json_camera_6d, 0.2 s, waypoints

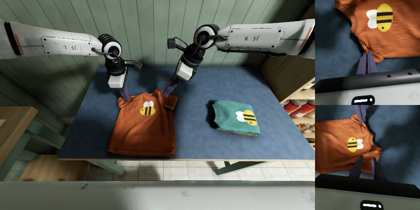R 41 -63 548, -40 53 75, 27 -71 65, 32. L -151 -33 595, 1 58 81, 0 81 -58, 3. Base. Head 0 54. Camera 480, 0 -58 -81
{"right": {"position": [0.041, -0.063, 0.548], "rotation": [-0.874, -0.465, -0.141, 0.275, -0.712, 0.647], "gripper": 0.032}, "left": {"position": [-0.151, -0.033, 0.595], "rotation": [1.000, -0.001, -0.006, -0.003, 0.813, -0.582], "gripper": 0.003}, "base": [0.000, 0.000, 0.000], "head": [-0.002, 0.950]}

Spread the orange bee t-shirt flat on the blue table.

{"right": {"position": [0.041, -0.063, 0.548], "rotation": [-0.874, -0.465, -0.140, 0.275, -0.711, 0.647], "gripper": 0.032}, "left": {"position": [-0.152, -0.031, 0.596], "rotation": [1.000, -0.001, -0.006, -0.002, 0.813, -0.582], "gripper": 0.000}, "base": [0.000, 0.000, 0.000], "head": [-0.001, 0.950]}
